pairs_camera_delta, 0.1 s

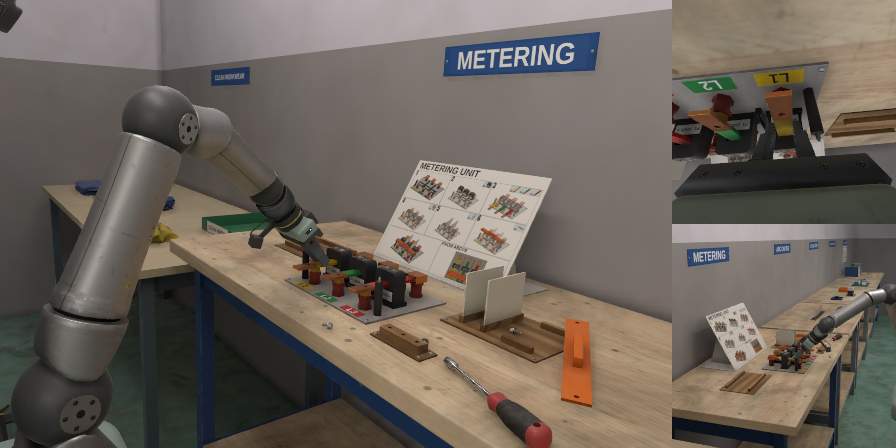R -37 78 1187, 49 69 54, -58 -20 79, 24. Base. Camera 385, 4 -98 -21

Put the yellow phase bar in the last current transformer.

position x=+10 y=-2 z=+8 rotation rx=+0.2 ry=+0.0 rz=-0.2 grip=-23
